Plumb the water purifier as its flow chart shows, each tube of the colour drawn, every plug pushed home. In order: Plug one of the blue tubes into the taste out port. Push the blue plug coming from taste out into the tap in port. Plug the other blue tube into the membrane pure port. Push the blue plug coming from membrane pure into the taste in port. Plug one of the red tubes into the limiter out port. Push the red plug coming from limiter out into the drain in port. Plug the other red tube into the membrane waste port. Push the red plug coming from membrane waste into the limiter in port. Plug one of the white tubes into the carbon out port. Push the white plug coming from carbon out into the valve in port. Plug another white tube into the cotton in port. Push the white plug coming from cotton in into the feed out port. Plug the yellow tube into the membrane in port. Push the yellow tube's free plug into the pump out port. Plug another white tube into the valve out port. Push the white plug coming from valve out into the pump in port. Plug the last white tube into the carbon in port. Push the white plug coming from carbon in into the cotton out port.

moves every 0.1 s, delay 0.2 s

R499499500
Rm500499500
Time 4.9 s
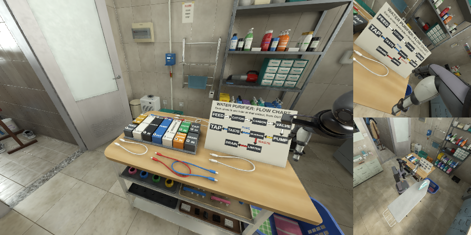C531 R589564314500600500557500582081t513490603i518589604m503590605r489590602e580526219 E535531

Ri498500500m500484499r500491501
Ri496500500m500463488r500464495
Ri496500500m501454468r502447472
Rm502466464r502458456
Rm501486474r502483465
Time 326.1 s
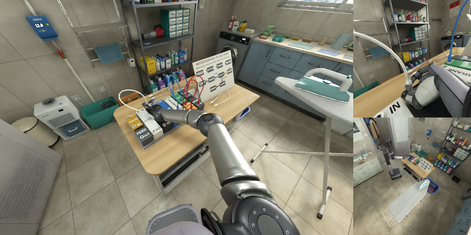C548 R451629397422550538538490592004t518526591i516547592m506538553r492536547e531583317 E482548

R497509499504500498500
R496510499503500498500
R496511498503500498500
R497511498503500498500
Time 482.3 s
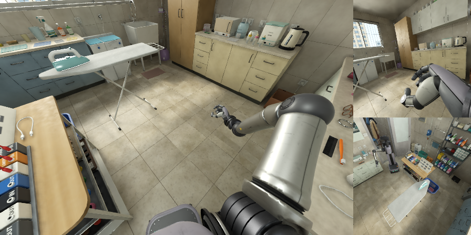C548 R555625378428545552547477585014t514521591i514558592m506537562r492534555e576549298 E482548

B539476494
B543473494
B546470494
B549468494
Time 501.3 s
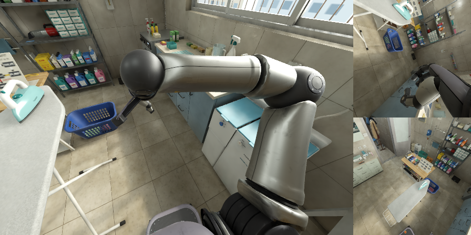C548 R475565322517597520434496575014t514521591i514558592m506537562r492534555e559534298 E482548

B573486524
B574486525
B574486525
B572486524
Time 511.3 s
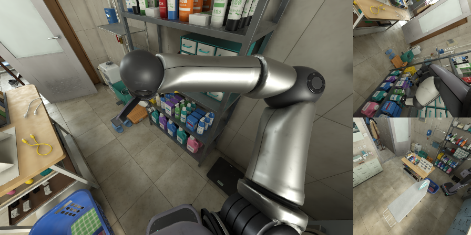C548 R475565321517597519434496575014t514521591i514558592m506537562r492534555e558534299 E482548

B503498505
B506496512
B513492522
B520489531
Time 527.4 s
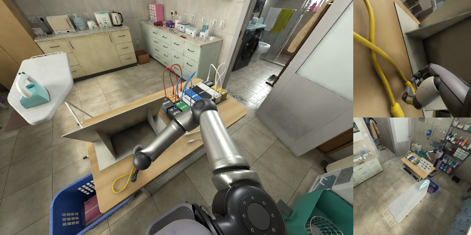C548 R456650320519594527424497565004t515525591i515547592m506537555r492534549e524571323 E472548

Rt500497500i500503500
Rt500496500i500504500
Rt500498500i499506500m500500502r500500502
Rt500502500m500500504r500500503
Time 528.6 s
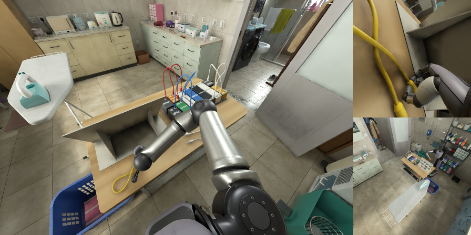C548 R456652320519594527424497565004t514527591i515551592m505536562r492534555e524572323 E472548

Rt501504497i501495497m500500497r500500498
Rt501505498i501494498
Rm500500497r500500497
Rm500500497
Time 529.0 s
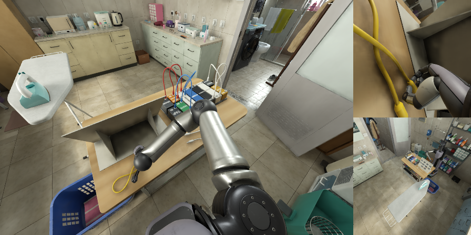C548 R456652319519594527424497565004t515526589i515549591m505536560r492534554e524572323 E472548

Rt501505498r500500498
Ri501495498m500500497r500500498
Rt500506498i501494498r500500498
Rm500500498r500500498
Rm500500498r500501498
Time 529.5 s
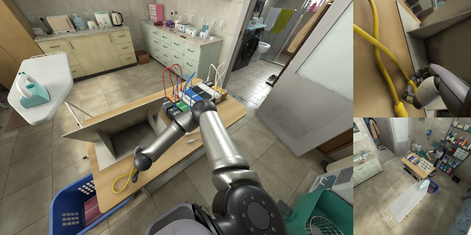C548 R456652320519594527424497565003t515527590i516549591m505536556r492534551e524572323 E472548

R500498499t501511496i502490495m500501498
R500494499t502516492i503485491
R500484500499500500500t502516491i502484490r500501499
R501473501496501500500t502512494i500488493m500501499
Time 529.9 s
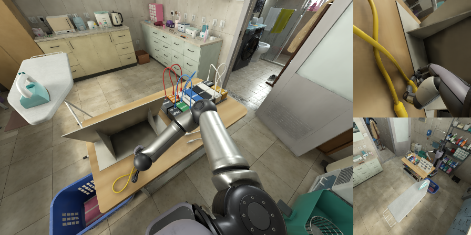C548 R456652319519595527424497565003t514528590i517548591m505537554r492535549e524572323 E472548

R504463502491502500500t502507497i501492496r500501499e521478500
R508456502486504500500t502507498r500501499e530475499
R511452503481505501500e537475497
R512450503479506503500t502508497e541477495
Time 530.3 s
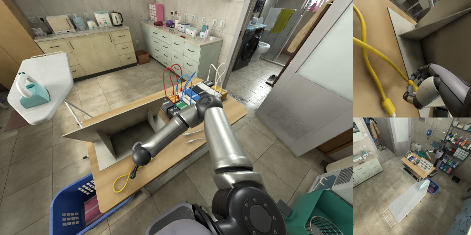C548 R457643320519596521425501566003t514528590i517548592m505538553r492536548e527567323 E472548

R513449503478506505500t502510496i501491495e543482493
R513448503478506507500t502512494i501489493
R514448503478506508500t502514493i502487492
R513449503479506510500t502515492i501486491
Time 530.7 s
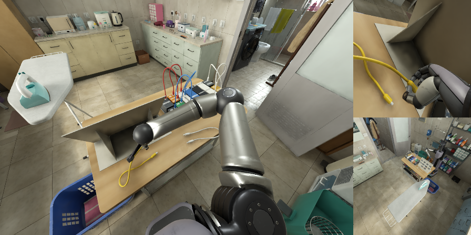C548 R461626320516599496429515569003t515527590i516548592m505538553r492536547e541559321 E472548

R514449502480507512500t503516492i500485490
R515450503481507513500t503517491i502484489
R518450503481508514500t503515493i503486492
R521450503482509514500t503516491i503485490
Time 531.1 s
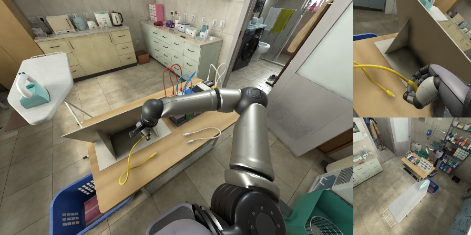C548 R466609321503596471432523570003t514528590i515548591m505538553r492536547e555556318 E472548

R523450503483510514500t502512495i502489494
R525450503483510514500t503513494i503488493
R527451502484510514500t503514493i502486491
R528451502484511514500t503516491i503484490
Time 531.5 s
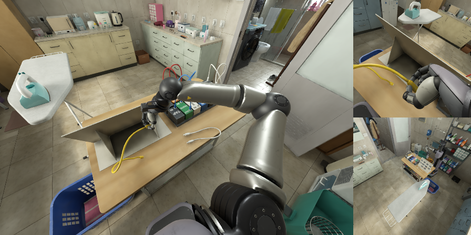C548 R472592321483586453436527572003t514528590i517548592m505538553r492536547e567557312 E472548

R528451502484511514500t502517490i503484489
R527451503484511515500t502515492i503486491
R527451502485510515500t501511495i502490494
R527451502485510516500t501512494i502488493
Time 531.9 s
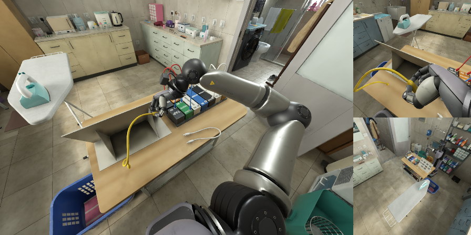C548 R481574322463572441440530574003t515528590i516548592m505538553r492536547e578560305 E472548

R527451502486511516500t501508497i501492496
R527451502486511516500
R526453501487511516500
R525454501488510516500
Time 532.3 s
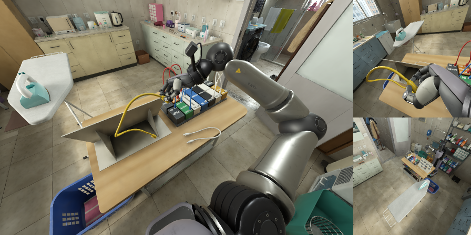C548 R490557323443552436444532576003t515527590i515548592m505538553r492536547e585563299 E472548

R521461501490509514500
R516469501492507511500
R510481500495504507500
R504490500
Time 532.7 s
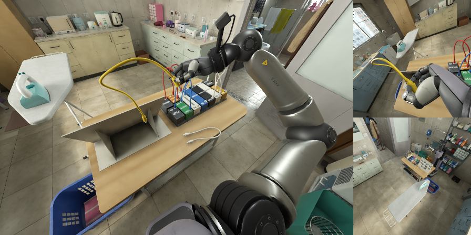C548 R498541324428532438448533578004t515527591i515548592m505538553r492536547e589565294 E472548

hold
R499499500500500501500
hold
hold
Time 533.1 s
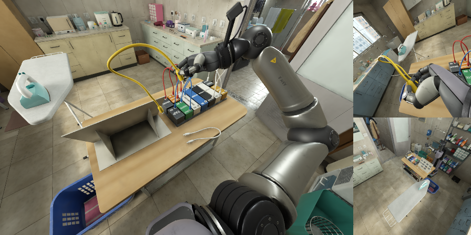C548 R500538324425526439448533579004t516527591i515548592m505538553r492536547e590566293 E472548

hold
hold
hold
hold
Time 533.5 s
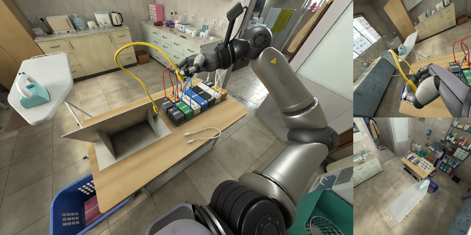C548 R500538324425526439448533579004t516527591i515548592m505538553r492536547e590566293 E472548

hold
hold
hold
hold
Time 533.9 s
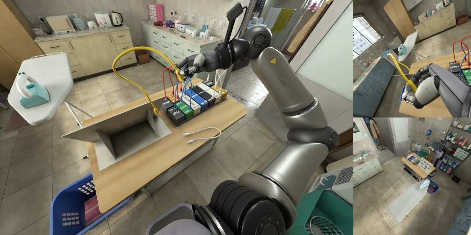C548 R500538324425526439448533579004t516527591i515548592m505538553r492536547e590566293 E472548

hold
hold
Rt499508496i502492495
hold
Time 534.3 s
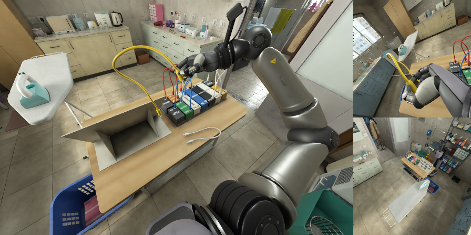C548 R500538324425526439448533579004t516527591i515548592m505538553r492536547e590566293 E472548

hold
hold
hold
hold
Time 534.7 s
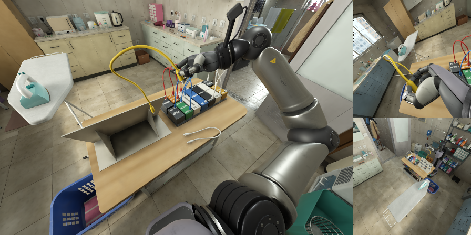C548 R500538324425526439448533579004t515527590i516548592m505538553r492536547e590566293 E472548

hold
hold
hold
hold
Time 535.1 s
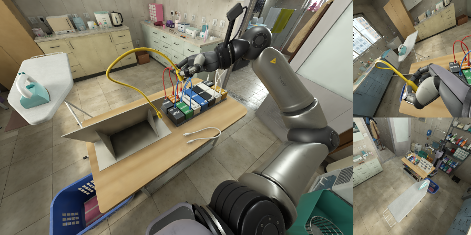C548 R500538324425526439448533579004t514527590i516548592m505538553r492536547e590566293 E472548

hold
hold
hold
hold
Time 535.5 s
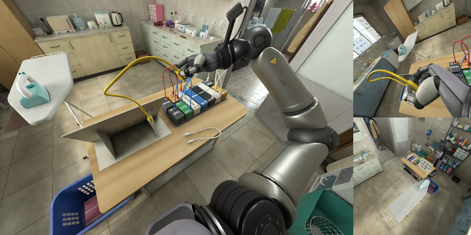C548 R500538324425526439448533579004t514527590i516548592m505538553r492536547e590566293 E472548

hold
hold
hold
Rt503509496i501491495
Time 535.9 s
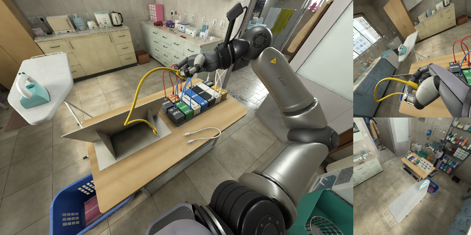C548 R500538324425526439448533579004t514527590i516548592m505538553r492536547e590566293 E472548

Ri501492495
Ri501491495
hold
hold
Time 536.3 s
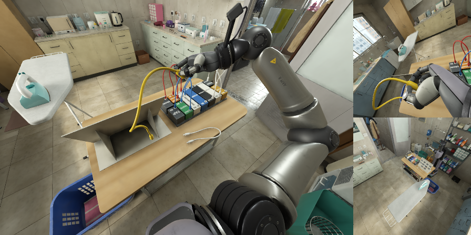C548 R500538324425526439448533579004t515527590i517548591m505538553r492536547e590566293 E472548

Rt501509497i499492496
hold
hold
Rt502509496
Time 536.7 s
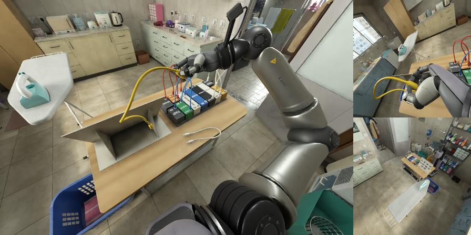C548 R500538324425526439448533579004t515527591i516548592m505538553r492536547e590566293 E472548

Rt502510495
hold
hold
Rt501509496
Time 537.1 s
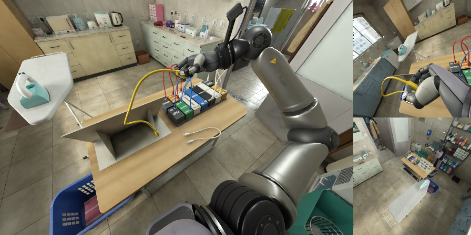C548 R500538324425526439448533579004t515527591i515548592m505538552r492536547e590566293 E472548

hold
hold
Rt501510495
Rt500509496
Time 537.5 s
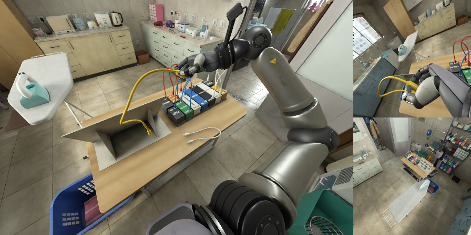C548 R500538324425526439448533579004t516527591i515548592m505538552r492536547e590566293 E472548

hold
Rt501510495
Rt501509496
hold
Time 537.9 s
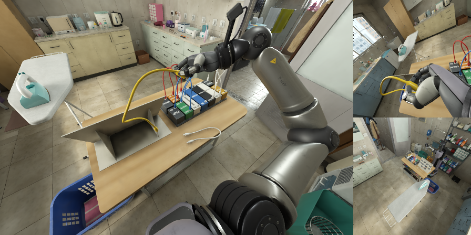C548 R500538324425526439448533579004t515527591i515548592m505538552r492536547e590566293 E472548

Rt501510495
Rt501509496
hold
Rt501510495
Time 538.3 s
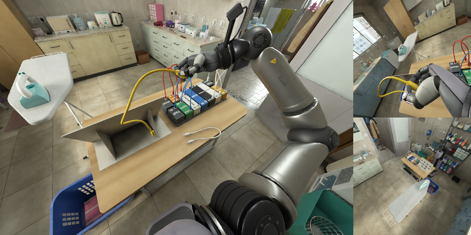C548 R500538324425526439448533579004t515527591i515548592m505538552r492536547e590566293 E472548

Rt501509496
hold
Rt501510495
Rt501509496
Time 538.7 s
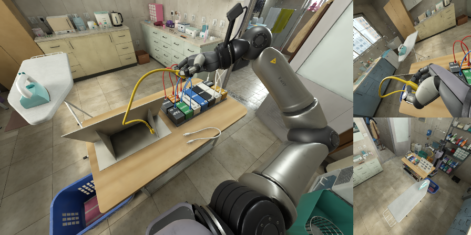C548 R500538324425526439448533579004t515527591i515548592m505538552r492536547e590566293 E472548

hold
Rt501510495
Rt500509496
hold
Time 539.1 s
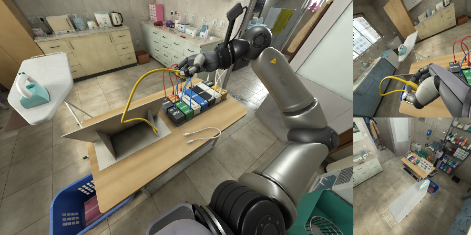C548 R500538324425526439448533579004t515527591i515548592m505538552r492536547e590566293 E472548

Rt501510495
hold
Rt501511494i502490494
Rt501513494i502489493
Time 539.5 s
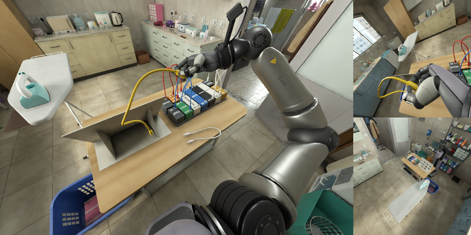C548 R500538324425526439448533579004t515527591i515548592m505538552r492536547e590566293 E472548

Rt501511495i502490494
Rt501512494i501489493
Rt502513494i500488493
hold
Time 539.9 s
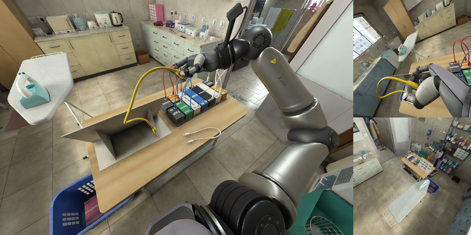C548 R500538324425526439448533579003t514527591i518548592m505538552r492536547e590566293 E472548

hold
Ri502489493
hold
hold
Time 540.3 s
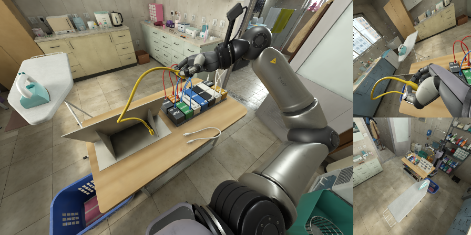C548 R500538324425526439448533579003t514527591i515548591m505538552r492536547e590566293 E472548

hold
hold
hold
hold
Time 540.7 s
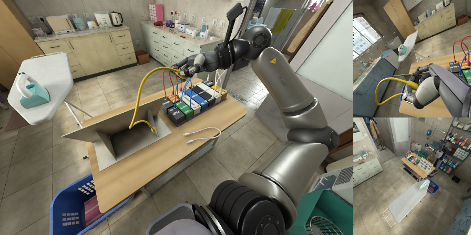C548 R500538324425526439448533579003t515527591i518548591m505538552r492536547e590566293 E472548

hold
hold
hold
hold
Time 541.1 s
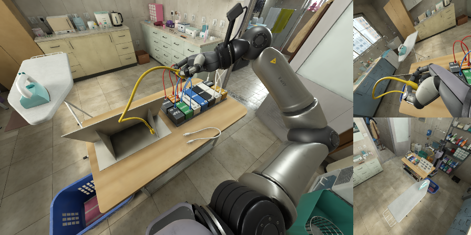C548 R500538324425526439448533579003t515527591i518548591m505538552r492536547e590566293 E472548

hold
hold
hold
hold
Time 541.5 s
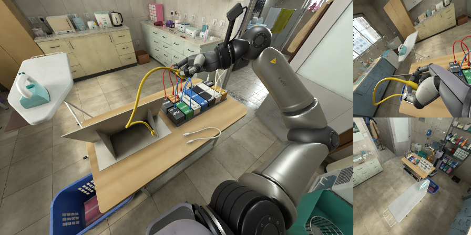C548 R500538324425526439448533579003t514527591i518548591m505538552r492536547e590566293 E472548

Rt503513493
hold
hold
hold
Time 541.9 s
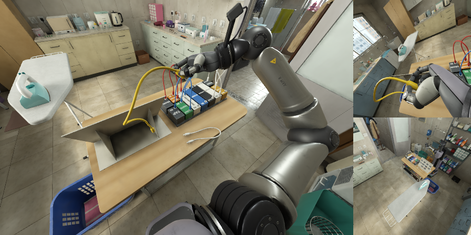C548 R500538324425526439448533579003t515527591i518548591m505538552r492536547e590566293 E472548

hold
hold
hold
hold
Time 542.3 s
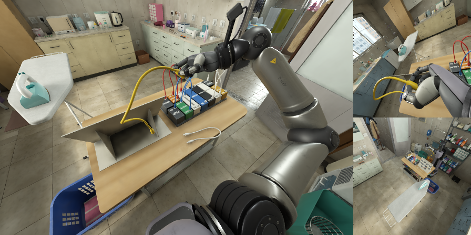C548 R500538324425526439448533579003t515527590i518548591m505538552r492536547e590566293 E472548

hold
hold
hold
hold
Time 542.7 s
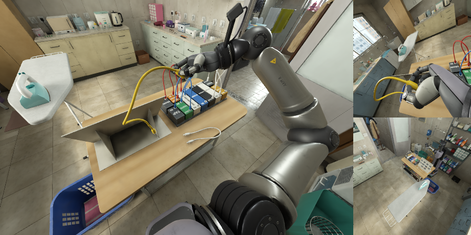C548 R500538324425526439448533579003t515527590i518548591m505538552r492536547e590566293 E472548

hold
hold
hold
hold
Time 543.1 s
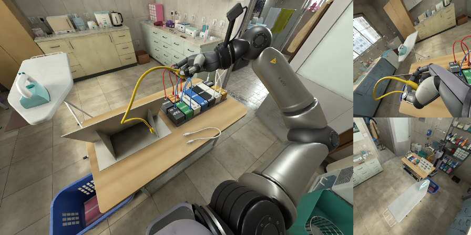C548 R500538324425526439448533579003t515527590i518548591m505538552r492536547e590566293 E472548

hold
hold
hold
hold
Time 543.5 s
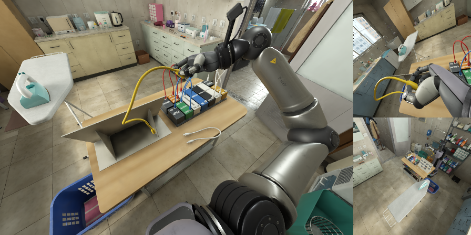C548 R500538324425526439448533579003t515527590i518548591m505538552r492536547e590566293 E472548

hold
hold
hold
hold
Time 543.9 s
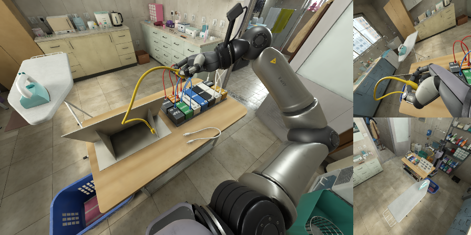C548 R500538324425526439448533579003t515527590i518548591m505538552r492536547e590566293 E472548

hold
hold
hold
hold
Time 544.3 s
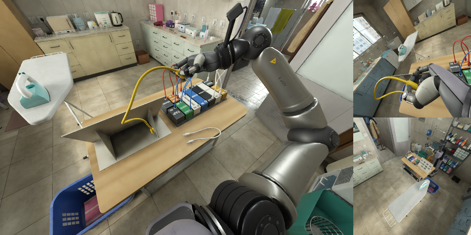C548 R500538324425526439448533579003t516527590i518548591m505538552r492536547e590566293 E472548

hold
Rt503513493i500489494
hold
hold
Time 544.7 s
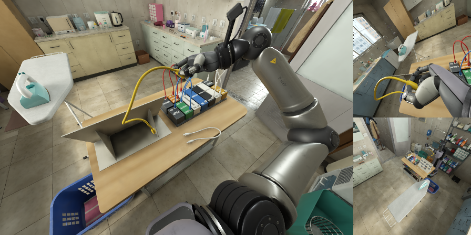C548 R500538324425526439448533579003t516527590i518548591m505538552r492536547e590566293 E472548

hold
hold
hold
hold
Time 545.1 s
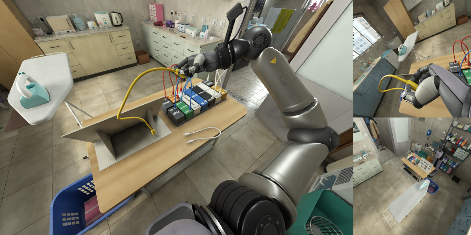C548 R500538324425526439448533579003t517527590i516548592m505538552r492536547e590566293 E472548

hold
Rt500511495i501490494
Rt500508497i501493496
hold
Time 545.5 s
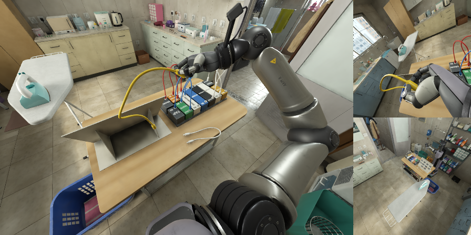C548 R500538324425526439448533579003t518527590i516548592m505538552r492536547e590566293 E472548

Rt500510496i502492496
Rt500512494i501490494
Rt500513494i501488493
hold
